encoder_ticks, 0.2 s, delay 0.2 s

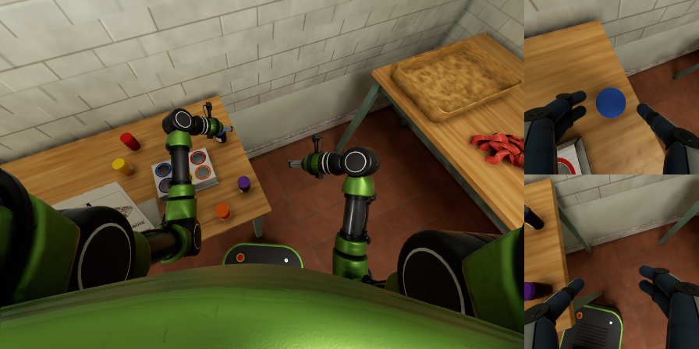R joints 1 -12 134 48 -98 79, 449 -125 167, 53 15 -84, 26 -97 -1, 76, tips 0 -47 145, 12 46 147, -12 46 147. L joints 9 6 102 45 -85 74, 612 214 95, 54 -1 -84, -1 -100 0, 71, tips 0 45 146, 12 -43 147, -12 -43 147. Torso joints 619. Base. Camera 92 4 821, 41 2 -91, 6 -100 0
2062,1906,3574,2596,931,2951,76,0,-47,145,12,46,147,-12,46,147,2151,2120,3208,2561,1081,2888,71,0,45,146,12,-43,147,-12,-43,147,619,0,0,2048

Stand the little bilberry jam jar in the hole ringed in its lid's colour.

2062,1906,3574,2596,931,2951,77,0,-47,145,12,46,147,-12,46,147,2145,2124,3150,2558,1121,2853,58,0,35,145,12,-36,146,-12,-35,146,619,0,0,2048
